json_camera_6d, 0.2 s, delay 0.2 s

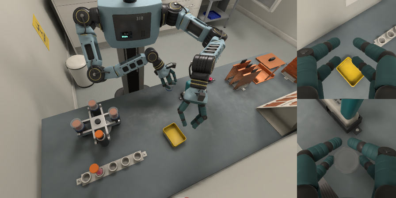R 145 -98 865, 59 61 53, -30 78 -55, 7, tips 19 -14 128, 19 9 126, -19 29 131, -19 -29 131. L 156 90 546, -18 97 17, -98 -20 10, 19, tips 19 18 131, 19 -18 131, -19 -18 131, -19 18 131. Base. Camera 1541, 4 -57 -82
{"right": {"position": [0.145, -0.098, 0.865], "rotation": [0.744, -0.168, -0.646, -0.304, 0.777, -0.552], "gripper": 0.007, "thumb": [0.019, -0.014, 0.128], "index": [0.019, 0.009, 0.126], "middle": [-0.019, 0.029, 0.131], "ring": [-0.019, -0.029, 0.131]}, "left": {"position": [0.156, 0.090, 0.546], "rotation": [-0.126, 0.148, -0.981, -0.975, -0.201, 0.095], "gripper": 0.019, "thumb": [0.019, 0.018, 0.131], "index": [0.019, -0.018, 0.131], "middle": [-0.019, -0.018, 0.131], "ring": [-0.019, 0.018, 0.131]}, "base": [0.000, 0.000, 0.000]}

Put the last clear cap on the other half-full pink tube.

{"right": {"position": [0.081, -0.050, 0.779], "rotation": [0.708, -0.088, -0.700, -0.429, 0.735, -0.526], "gripper": 0.008, "thumb": [0.019, -0.015, 0.128], "index": [0.019, 0.009, 0.127], "middle": [-0.019, 0.012, 0.126], "ring": [-0.019, -0.011, 0.126]}, "left": {"position": [0.156, 0.090, 0.546], "rotation": [-0.128, 0.149, -0.981, -0.975, -0.199, 0.097], "gripper": 0.019, "thumb": [0.019, 0.018, 0.131], "index": [0.019, -0.018, 0.131], "middle": [-0.019, -0.018, 0.131], "ring": [-0.019, 0.017, 0.131]}, "base": [0.000, 0.000, 0.000]}
